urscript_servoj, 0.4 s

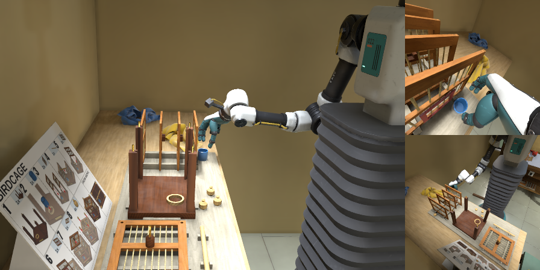R joints 1 17 98 -17 -77 82, 433 -415 85, 23 5 -97, 29 -96 2, 55, tips 15 12 124, 24 82 125, 6 83 125, -10 40 66, -21 39 59. Torso joints 446. Base. Camera 702 951 621, -17 -92 -34, -99 16 5
servoj([0.0134, 0.2975, 1.7035, -0.3019, -1.3470, 1.4228])
rq_move(108)
set_thumb([0.015, 0.012, 0.124])
set_index([0.024, 0.082, 0.125])
set_middle([0.006, 0.083, 0.125])
set_ring([-0.010, 0.040, 0.066])
set_little([-0.021, 0.039, 0.059])
set_torso([0.446])
set_base([0.000, 0.000, 0.0000])

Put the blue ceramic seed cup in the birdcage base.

servoj([0.0384, 0.2361, 1.6437, -0.3840, -1.3107, 1.5744])
rq_move(107)
set_thumb([0.015, 0.011, 0.124])
set_ring([-0.010, 0.040, 0.067])
